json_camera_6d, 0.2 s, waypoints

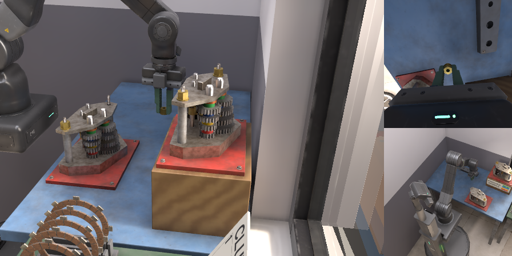R -78 -54 1179, -3 90 44, 97 14 -21, 18. Base. Camera 566, 3 -90 -44
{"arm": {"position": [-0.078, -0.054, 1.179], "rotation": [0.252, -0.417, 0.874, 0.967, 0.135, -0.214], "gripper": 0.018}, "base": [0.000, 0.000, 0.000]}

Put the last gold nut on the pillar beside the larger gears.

{"arm": {"position": [-0.115, -0.078, 1.152], "rotation": [-0.129, -0.437, 0.890, 0.991, -0.022, 0.133], "gripper": 0.000}, "base": [0.000, 0.000, 0.000]}
